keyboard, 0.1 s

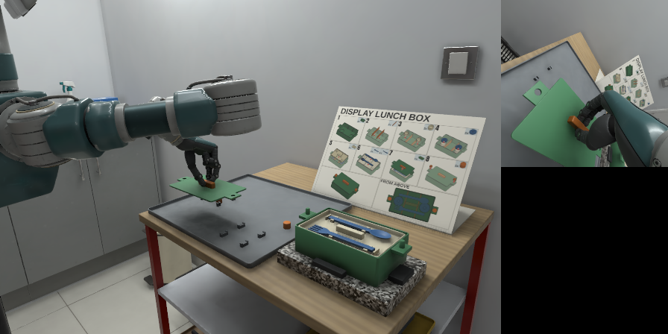R -131 319 919, 24 94 -25, 72 0 70, 9, tips 15 29 124, 24 53 125, 6 54 125, -10 42 56, -22 41 51. Base. Camera 434, -1 30 95, 100 4 0

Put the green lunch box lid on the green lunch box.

> d16 r3 s11 x9
